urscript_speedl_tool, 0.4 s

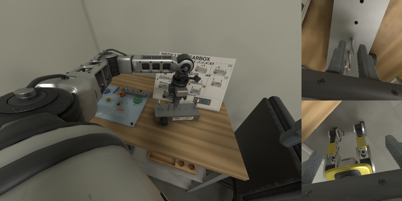R 254 145 30, 0 100 0, 71 0 -71, 110. L 127 368 374, 0 100 0, 6 0 -100, 22. Base. Head 45 43. Camera 468, 0 68 73, 100 0 0

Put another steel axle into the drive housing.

speedl(in_tool([0.000, 0.000, 0.000, 0.00, 0.00, 0.00]), a=5) # right
rq_move(0) # right
speedl(in_tool([0.000, 0.000, -0.009, 0.00, 0.00, 0.00]), a=5) # left
rq_move(205) # left
set_base([0.000, 0.000, 0.000])
set_head([0.00, 0.00])
